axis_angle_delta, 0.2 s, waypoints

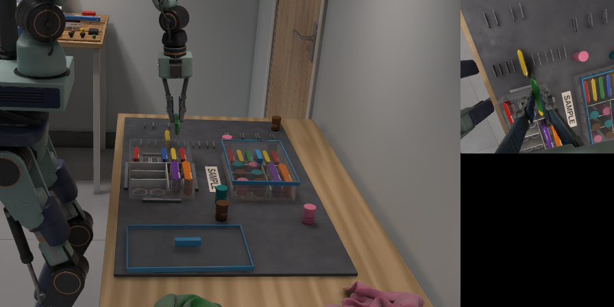R 405 -1 142, 7 -1 -100, 100 1 7, 14. Base. Camera 298 -1783 822, 14 90 -41, 99 -12 8

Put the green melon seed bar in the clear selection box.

position: -3.4 -3.6 -0.2; rotation: -0.06 -0.92 0.38 1.4; gripper: 1.1
base: 0.0 0.0 0.0
